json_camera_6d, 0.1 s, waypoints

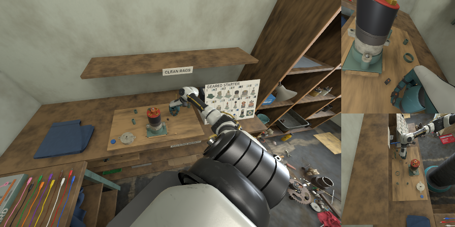R 25 5 863, -2 76 65, -95 -21 22, 1, tips 15 35 125, 16 57 126, 7 44 69, -10 40 61, -21 39 56. Base. Head -44 49. Camera 724, 0 -66 -75
{"arm": {"position": [0.025, 0.005, 0.863], "rotation": [-0.300, 0.613, -0.731, -0.954, -0.208, 0.217], "gripper": 0.001, "thumb": [0.015, 0.035, 0.125], "index": [0.016, 0.057, 0.126], "middle": [0.007, 0.044, 0.069], "ring": [-0.010, 0.040, 0.061], "little": [-0.021, 0.039, 0.056]}, "base": [0.000, 0.000, 0.000], "head": [-0.768, 0.847]}

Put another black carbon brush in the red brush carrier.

{"arm": {"position": [-0.027, -0.030, 0.811], "rotation": [-0.265, 0.593, -0.760, -0.963, -0.125, 0.238], "gripper": 0.001, "thumb": [0.016, 0.044, 0.122], "index": [0.017, 0.049, 0.123], "middle": [0.007, 0.044, 0.065], "ring": [-0.010, 0.040, 0.059], "little": [-0.021, 0.040, 0.053]}, "base": [0.000, 0.000, 0.000], "head": [-0.766, 0.847]}
